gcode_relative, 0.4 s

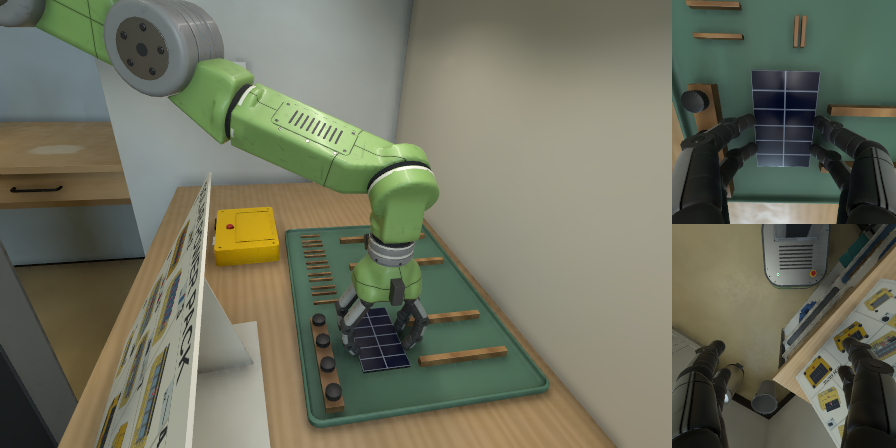R 377 -91 1058, 0 0 -100, 0 100 0, 126, tips 18 -74 147, 18 74 147, -18 74 147, -18 -74 147. L 550 440 821, 0 0 -100, 65 76 0, 63, tips 18 39 147, 18 -39 146, -18 -39 147, -18 39 147. Base. Camera 736 78 1237, -53 69 -49, 78 63 5

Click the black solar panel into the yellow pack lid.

T2 G91 G1 X-0.1 Y0.3 Z27.0 A0.0 B0.0 C0.0 S39.0
T2 M100 (thumb) 0.0 -5.5 -0.3
T2 M100 (index) 0.0 7.8 -1.0
T2 M100 (middle) 0.0 7.6 -1.0
T2 M100 (ring) 0.0 -6.2 -0.4
